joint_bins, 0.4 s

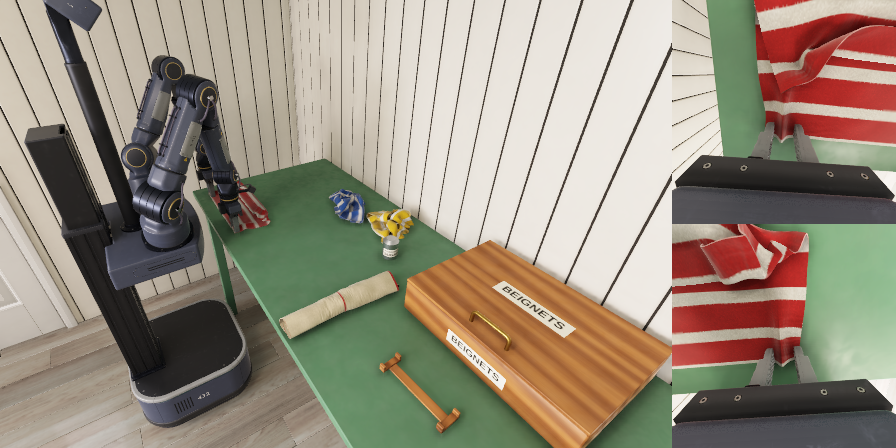R joints -39 45 -15 131 -28 16 54, 297 -74 14, 0 0 -100, 0 -100 0, 28. L joints -16 33 -35 136 -6 11 -8, 298 258 13, 0 0 -100, 1 -100 0, 27. Torso joints 508. Base. Camera 19 -1288 794, 43 72 -55, 85 -52 -1

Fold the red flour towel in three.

127 129 130 126 129 130 129 46 125 129 128 129 129 127 130 45 128 128 128 128
